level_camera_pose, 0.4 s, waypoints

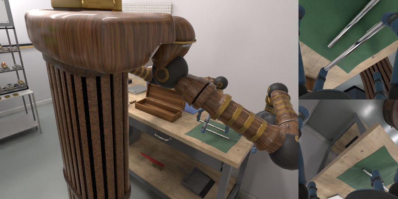R 611 599 864, 0 100 0, -73 0 68, 195, tips 0 -110 179, 146 0 157, 0 109 179, -146 0 157. L 426 648 1109, -3 100 0, 74 2 -67, 173, tips 0 97 180, 116 0 177, 0 -95 180, -116 0 176. Base. Camera 724, 1 40 92, 100 -3 0
R653650466500600500427500568195t500500500i500500500m500500500r500500500 L607662527497600500574502433173t500500500i500500500m500500500r500500500 B500500500

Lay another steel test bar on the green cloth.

Ri500500501r500500501 L613674525500600500574500433158t500470502i499500500m500542500
